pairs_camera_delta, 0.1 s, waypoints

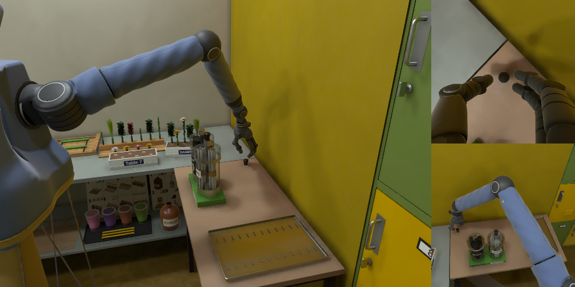R 169 47 1810, 16 81 56, 81 22 -55, 40, tips 0 -32 177, 15 31 178, -15 31 178. Base. Camera 1603, -2 -92 -39

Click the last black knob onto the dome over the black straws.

position x=+0 y=+7 z=+3 grip=-1 thumb thumb_x=+0 thumb_y=+1 thumb_z=-1 index index_x=+0 index_y=+0 index_z=+0 middle middle_x=+0 middle_y=-1 middle_z=-1 | base forward=+0 left=+0 turn_left=+0.0
